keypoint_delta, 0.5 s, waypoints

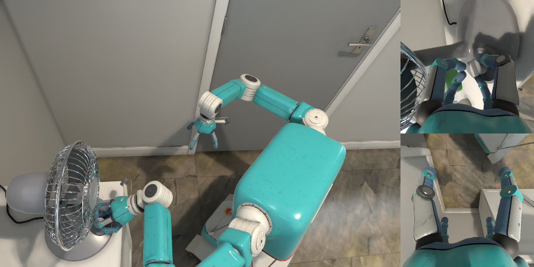R 141 992 705, 0 100 0, -62 0 -78, 126, tips 0 -73 123, 72 0 123, 0 72 123, -72 0 123. L -194 911 307, -82 54 -18, 21 59 78, 29, tips 0 31 122, 12 0 116, 0 -12 116, -31 0 123. Camera 982, 11 80 59, 99 -13 0

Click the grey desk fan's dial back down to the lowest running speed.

L518493504510529538490471461t500517501i535500507m500464507r482500500
